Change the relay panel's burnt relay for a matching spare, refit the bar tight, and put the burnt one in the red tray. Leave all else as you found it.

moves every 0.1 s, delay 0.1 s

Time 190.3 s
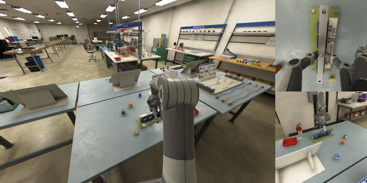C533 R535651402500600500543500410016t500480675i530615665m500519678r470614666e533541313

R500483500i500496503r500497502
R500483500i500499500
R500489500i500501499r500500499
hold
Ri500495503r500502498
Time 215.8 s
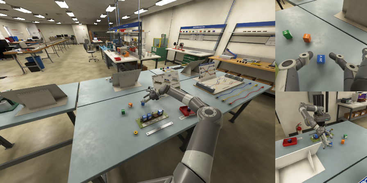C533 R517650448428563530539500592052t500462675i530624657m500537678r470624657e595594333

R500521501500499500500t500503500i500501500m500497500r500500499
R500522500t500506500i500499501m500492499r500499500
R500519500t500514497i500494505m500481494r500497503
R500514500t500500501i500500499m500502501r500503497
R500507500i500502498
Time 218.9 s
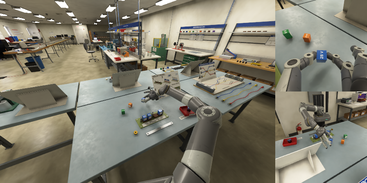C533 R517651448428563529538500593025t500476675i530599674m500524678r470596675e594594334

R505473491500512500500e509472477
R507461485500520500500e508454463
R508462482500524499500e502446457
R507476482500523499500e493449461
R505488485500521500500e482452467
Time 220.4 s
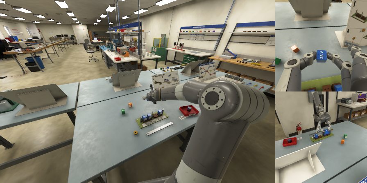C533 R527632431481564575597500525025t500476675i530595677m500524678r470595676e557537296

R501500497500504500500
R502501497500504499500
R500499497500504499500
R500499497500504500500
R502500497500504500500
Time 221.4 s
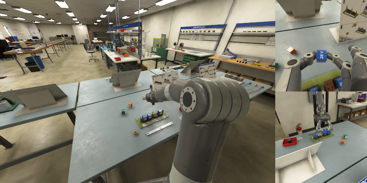C533 R528632428492564577599499511025t500476675i530595677m500524678r470595676e541533293

R502499498500504500500
R502499497500504500500
R501500497500504500500
R502500497500504500500
R502500498500504499500
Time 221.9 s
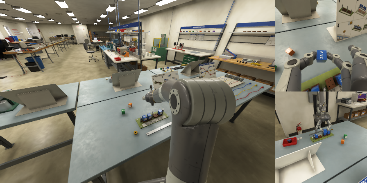C533 R529632426498564577600499503025t500476675i530595677m500524678r470595676e533532291

R502499498500505499500
R501500497500505500500
R502500497500505500500
R503499497500505500500
R502500498500505500500
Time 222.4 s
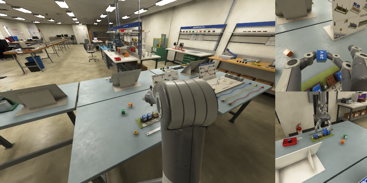C533 R530632425504564577600499495025t500476675i530595677m500524678r470595676e524532290

R502501498500505500500
R502500498500505499500
R501499497500505499500
R501500497500505500500
R502500497500505500500
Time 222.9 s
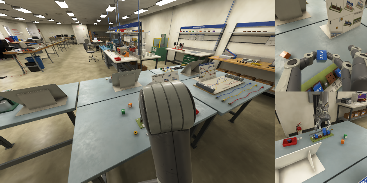C533 R531632423511564576599499486025t500476675i530595677m500524678r470595676e514534288

R502500498500505500500
R501500497500504499500
R501500498500504499500
R502500498500505500500
R501500497500505500500
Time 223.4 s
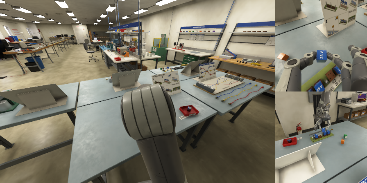C533 R532632422518564575597499478025t500476675i530595677m500524678r470595676e505536287

R501500497500505500500
R501499497500505500500
R502500496500507500500e481508498
R505500492500514499500
R507500488500521499500
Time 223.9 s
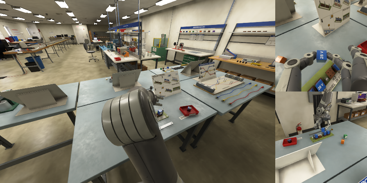C533 R533632420525564573595499467025t500476675i530595677m500524678r470595676e496539286

R505499487500524500500
R507500486500525500500
R509502485500527499500
R508505485499528499500e458549514
R508520486499527499500
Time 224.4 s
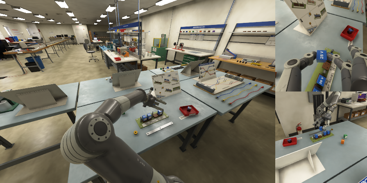C533 R537631412554564555571500430025t500476675i530595677m500524678r470595676e466560286

R510537487499525500500
R507543492499517500500
R504539496500508500500
R502530497500503500500
R501522499
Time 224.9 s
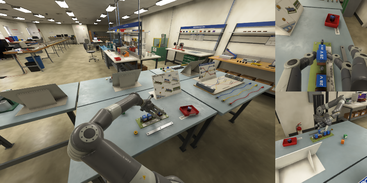C533 R541648406570564532542499409025t500476675i530595677m500524678r470595676e454582296

R500512500
Rm500463483
hold
hold
R500502500500499499500
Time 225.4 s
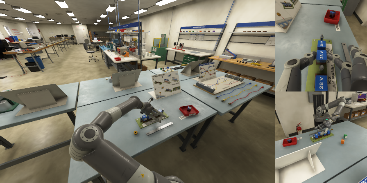C533 R542654406570564531541499409025t500476675i530595677m500524678r470595676e453586298

R500504500499499498500
R500506500499500498500
R501507500
R500508500
R500512500
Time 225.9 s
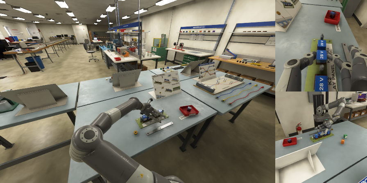C533 R542656406572562531542497409025t500476675i530595677m500525678r470595676e452588298

R500513500
R499513499
Rt500522491m500464484
hold
R499505500
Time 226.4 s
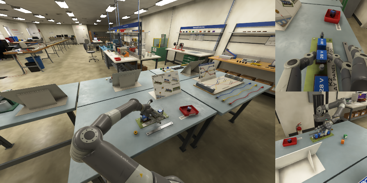C533 R542659406572562531541497409025t500476675i530595677m500525678r470595676e451590299

R499501500
R499499500
R499497500
hold
hold
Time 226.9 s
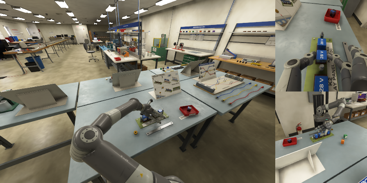C533 R542658406572563530541497409025t500476675i530595677m500525678r470595676e451589298

R500500500
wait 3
R499498500t500519493m500469487
Rt500508498m500486496
Rt500499500m500501500
R499496500t500498500m500502500
R500488500t500497500m500502500
R501478497t500496499m500502499
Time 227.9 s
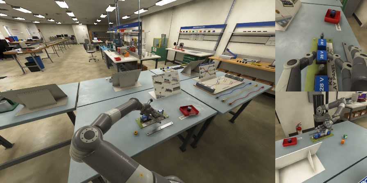C533 R542657406572563531541497409030t500474676i530595677m500528678r470595676e451589298

R502467487t500491500i500512493m500508500r500512494
R504462477t500491500i500517491m500507500r500520489
R505472473i500520488
R505486477i500516489r500515490
R504495487i500513490r500511492
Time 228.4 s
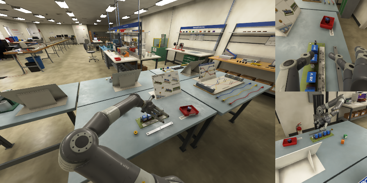C533 R543641397571563531542498409046t500465675i530613667m500535678r470613666e452580289

Ri500509493r500509493
Ri500505495r500506495
Ri500502498
Rt500499501i500501499
R500500500t500491503m500508502
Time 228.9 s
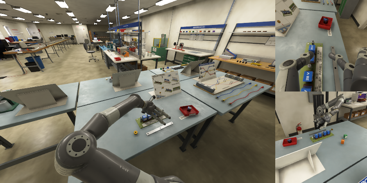C533 R544641394572563531542497409047t500464675i530621660m500535678r470624658e452579286

Rt500473506i500505496m500526505
Rt500456503m500544502
Rt500454498i500502498m500546498
Rt500467495m500531495
Rt500482495
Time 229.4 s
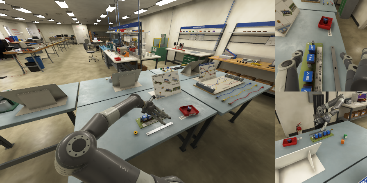C533 R544641394572563531541497409139t500420680i530625656m500582681r470624657e452579286

Rt500491497
hold
Rt500502499m500497500
R501500498499500503500t500511500m500488500
R501499495498500505500
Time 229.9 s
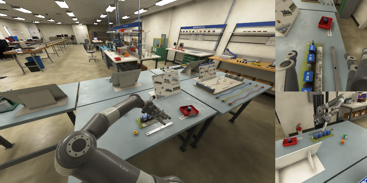C533 R544641394571563531542497409152t500410677i530625656m500588679r470624657e452579286

R503498492496500509500t500510499m500490499
R503499489494500512500t500508499m500490499
R505499486493500516500t500507499m500489499e539453500
R506498484492500519500t500506500m500488500e549448501
R507497482491500521500t500507500m500487500e553452503
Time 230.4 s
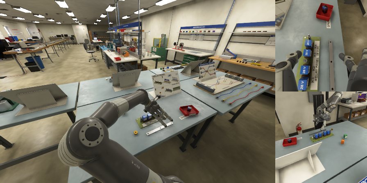C533 R545640388555580524542498409120t500425676i530625656m500569678r470624657e464562285

R507499482490500522500t500507500m500487501
R506501482490500523500t500508499m500487500
R507503482490500522500t500509500m500488500
R506511483491500521500t500509500m500488495
R505521485492500519500t500509500m500488489
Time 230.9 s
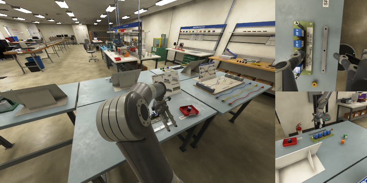C533 R548642378518598508543499410091t500435676i530625656m500549678r470624657e493541288

R504528489494500513500t500510500m500487483
R502530493497501508500t500510500m500489487
R500527497499501504500t500510500m500497493
R501522498t500511493m500497498
R501516499t500512489m500497500
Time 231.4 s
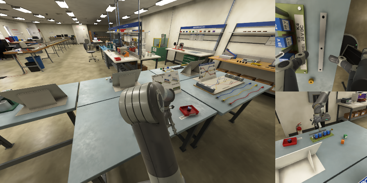C533 R549656373500600500543500410061t500449676i530625656m500533660r470624657e503540298

R499510500500500500500t500512485m500497500
R500505500t500512488m500499500
Rt500506498i500497502m500493498r500498502
Rt500496503i500499500m500499500r500501500
Rt500498498
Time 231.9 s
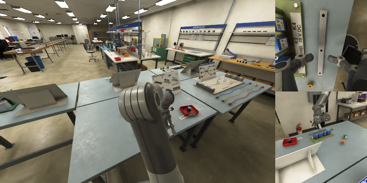C533 R549660373500600500543500410039t500465661i530623658m500528660r470624658e503542301

Rt500501496i500502499
R500501500t500504496m500499500
R500507500
R500514500t500503499
R501519501t500505500
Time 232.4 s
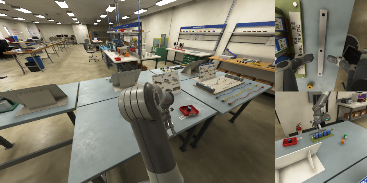C533 R549662373500600500543500410039t500466658i530625657m500528660r470624658e502542302

R500521501t500505498i500498501m500494497r500499500
R500517500t500503500i500499500m500499500r500501499
R500511500t500504498i500499501m500493498r500500499
R501505499t500501500i500502498m500502501r500503497
Ri500501499r500505496
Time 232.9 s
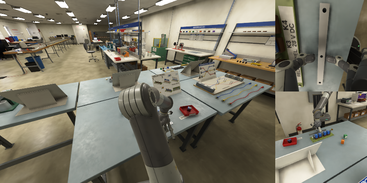C533 R549671374500600500543499410029t500471657i530624657m500523659r470621661e501546308

Rr500503497
Ri500504496m500502501r500504496
Rt500504501i500504496m500496501
Rt500505500
R500500500500499500500t500505500m500495500
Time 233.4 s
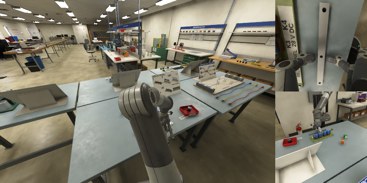C533 R549671373500600500543500410029t500473658i530621661m500525660r470624657e501546308

Rt500504500m500495500
Rt500503500m500495500
Rt500503500m500495500
Rt500503500m500499500
Rt500504500m500501500
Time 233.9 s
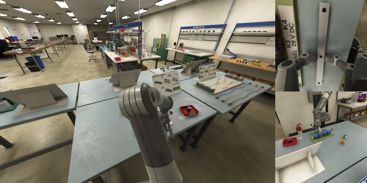C533 R549671373500600500544500410017t500478658i530620661m500518660r470625657e501546308

Rt500504500
Rt500500499m500499499
R500500500t500501498i500503497m500494497r500497503
Ri500502498r500495505
Rt500502499i500501499m500494498r500493506
R500497500t500503498i500501499r500495504
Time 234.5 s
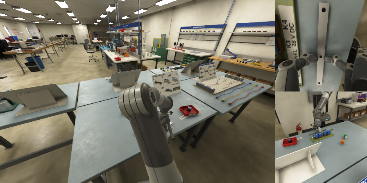C533 R549671373500600500544500410015t500479658i530618663m500517659r470622660e501546308

R500494500500501500500t500504498i500501499m500494498
R500488500t500505498i500501499m500493497r500496503
R500482500i500501499m500492496r500494504
R501477500t500506497i500501499m500491496r500494504
R500477500i500501499m500490495r500494504
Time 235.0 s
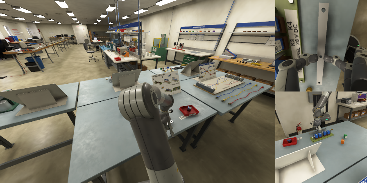C533 R549665373500600500543500410014t500479658i530614666m500517660r470614666e501544305

R500485500t500507496m500489495r500494504
Rt500508496i500502499m500488494r500494503
Ri500502499m500487494r500495503
hold
R500498500t500509495i500499500m500486493r500497502
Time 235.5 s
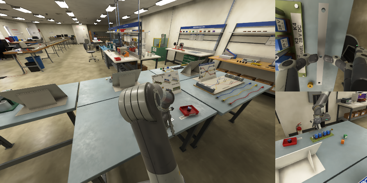C533 R549660373500600500543500410014t500479658i530613667m500517660r470605671e503542301

R500491500t500510495i500499501m500485492r500496502
R499481502t500511494m500484491r500496502
R496469509i500501499m500483491r500496502
R491464519t500512493m500483490r500496502
R484474533i500499500m500482490r500496502
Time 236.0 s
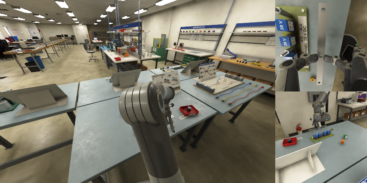C533 R547650376500600500543500410014t500479659i530608670m500517661r470601673e504540298

R479488545r500496502
R477497550
R479501545
R485506531r500498501
R491510518
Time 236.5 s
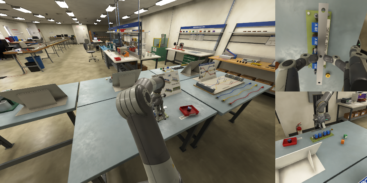C533 R536645399501600499543499410014t500479659i530602674m500517661r470596675e498549311

R497508507
R500502502
hold
hold
hold
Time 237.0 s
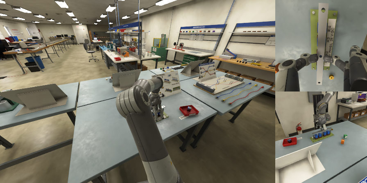C533 R535648402500600500543500410014t500479659i530602674m500517661r470595676e497552315

R500502499
R500504499
R500505499
R500505499
R500505500
R500505500
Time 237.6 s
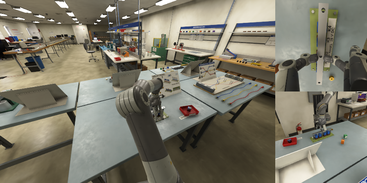C533 R535650402500600500543500410014t500479659i530602674m500517661r470595676e496552315

R500506500
R500505500
R500505500
R501505500
R501505500
